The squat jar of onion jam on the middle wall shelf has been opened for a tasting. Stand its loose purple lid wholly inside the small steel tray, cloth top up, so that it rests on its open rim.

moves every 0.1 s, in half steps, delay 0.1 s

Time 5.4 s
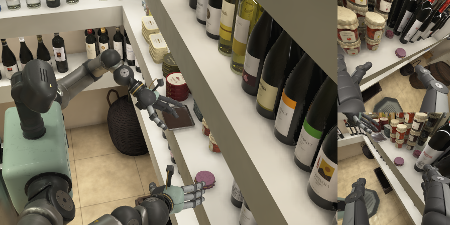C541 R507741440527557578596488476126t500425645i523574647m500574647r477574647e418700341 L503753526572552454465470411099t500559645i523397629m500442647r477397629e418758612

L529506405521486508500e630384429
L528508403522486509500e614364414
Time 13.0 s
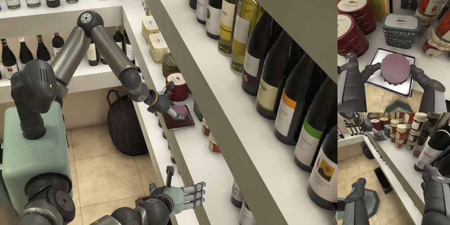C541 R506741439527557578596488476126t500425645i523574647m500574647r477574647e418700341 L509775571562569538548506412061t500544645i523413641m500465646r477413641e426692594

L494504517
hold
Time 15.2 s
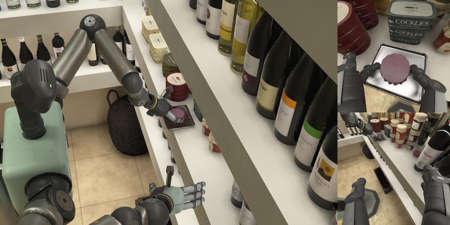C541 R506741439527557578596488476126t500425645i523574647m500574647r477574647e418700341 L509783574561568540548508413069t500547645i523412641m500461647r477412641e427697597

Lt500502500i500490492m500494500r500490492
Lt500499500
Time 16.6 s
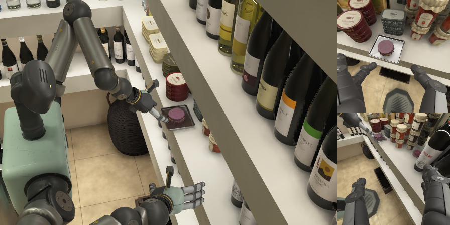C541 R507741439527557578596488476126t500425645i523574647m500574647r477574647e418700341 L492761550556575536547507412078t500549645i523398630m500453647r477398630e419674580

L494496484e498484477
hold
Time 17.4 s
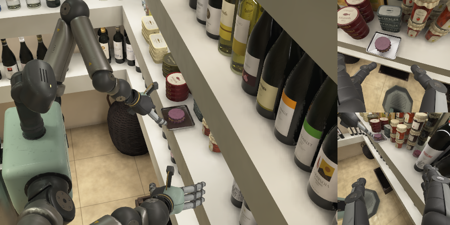C541 R507741439527557578596488476126t500425645i523574647m500574647r477574647e418700341 L491760547554576536547507412078t500549645i523398629m500453647r477398629e418670574

hold
hold
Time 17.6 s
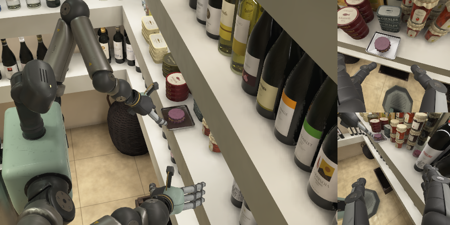C541 R507741439527557578596488476126t500425645i523574647m500574647r477574647e418700341 L492760546554576536547507412078t500549645i523398629m500453647r477398629e418670574

hold
hold
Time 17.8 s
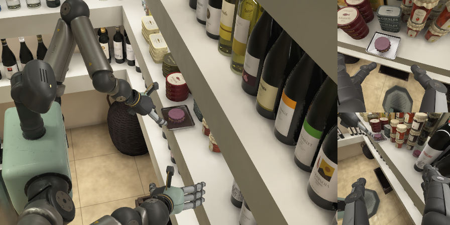C541 R507741439527557578596488476126t500425645i523574647m500574647r477574647e418700341 L492760546554576536547507412078t500549645i523398629m500453647r477398629e418670574

L496500501
hold
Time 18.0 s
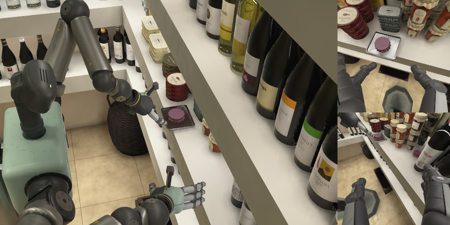C541 R507741439527557578596488476126t500425645i523574647m500574647r477574647e418700341 L492760546554576536547507412078t500549645i523398629m500453647r477398629e418670574

hold
hold
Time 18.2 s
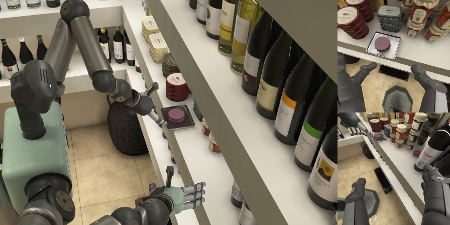C541 R507741439527557578596488476126t500425645i523574647m500574647r477574647e418700341 L491761546554576536547507412078t500549645i523398629m500453647r477398629e418670574

done
